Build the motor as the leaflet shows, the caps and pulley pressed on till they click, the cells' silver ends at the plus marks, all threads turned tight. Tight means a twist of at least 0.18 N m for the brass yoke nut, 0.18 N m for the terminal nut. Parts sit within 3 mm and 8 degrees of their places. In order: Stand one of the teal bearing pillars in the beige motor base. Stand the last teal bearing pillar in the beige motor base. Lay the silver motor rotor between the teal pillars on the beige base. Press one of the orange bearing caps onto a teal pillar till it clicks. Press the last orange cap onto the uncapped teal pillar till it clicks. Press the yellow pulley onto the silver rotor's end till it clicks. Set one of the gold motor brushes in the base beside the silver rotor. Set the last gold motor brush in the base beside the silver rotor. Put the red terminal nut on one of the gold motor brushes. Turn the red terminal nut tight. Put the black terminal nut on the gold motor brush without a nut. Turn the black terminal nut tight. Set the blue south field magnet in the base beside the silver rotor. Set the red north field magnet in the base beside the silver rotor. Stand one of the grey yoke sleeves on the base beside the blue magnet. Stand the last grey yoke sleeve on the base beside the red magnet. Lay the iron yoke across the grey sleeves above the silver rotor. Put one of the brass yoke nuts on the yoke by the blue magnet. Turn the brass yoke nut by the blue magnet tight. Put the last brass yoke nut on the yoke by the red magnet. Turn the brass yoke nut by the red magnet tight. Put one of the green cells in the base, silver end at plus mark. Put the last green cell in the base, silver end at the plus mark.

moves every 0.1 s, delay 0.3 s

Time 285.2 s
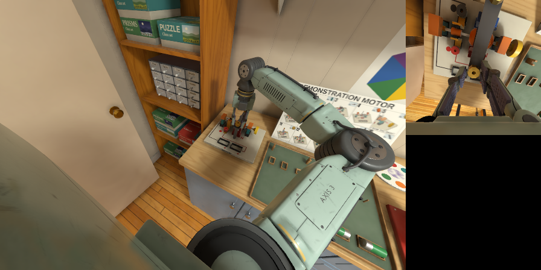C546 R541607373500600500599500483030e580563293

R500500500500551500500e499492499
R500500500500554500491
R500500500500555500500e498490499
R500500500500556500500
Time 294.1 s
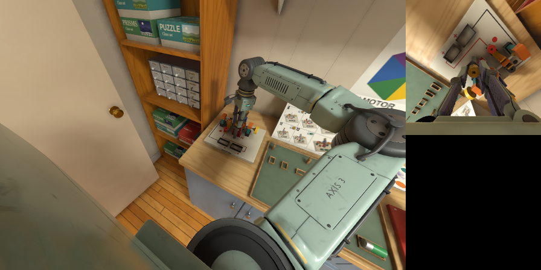C546 R541607372500600500490500600023e577548290

hold
hold
R500500501501506500500e502505501
R500500501501511500500e503509502
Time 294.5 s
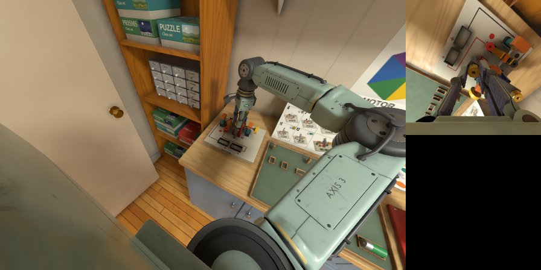C546 R541607373500600500499500600023e577548290

R500500501500508500500
hold
hold
R500500501501507500500
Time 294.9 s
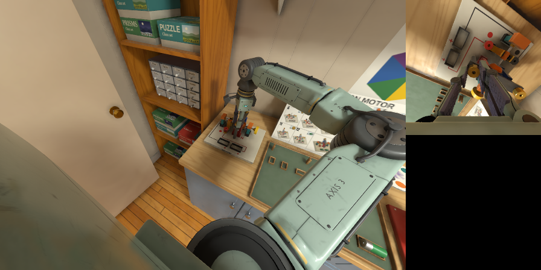C546 R541607372500600500508500600023e578550290

R500500501501511500500
R500500501500508500500
hold
hold
